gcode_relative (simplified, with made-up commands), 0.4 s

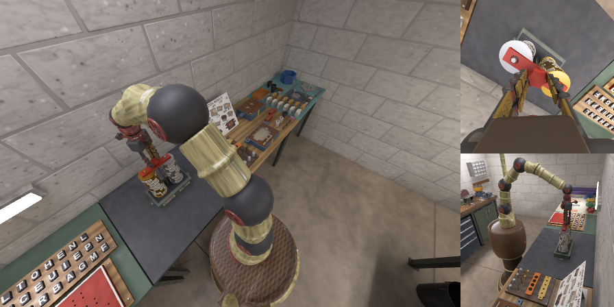R 627 38 319, 0 0 -100, -61 79 0, 42. Base. Camera 30 135 960, 39 -48 -79, -77 -64 1

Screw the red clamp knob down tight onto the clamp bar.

G91 G1 X-1.1 Y-0.3 Z0.7 A-0.1 B-0.4 C0.0 S64.3
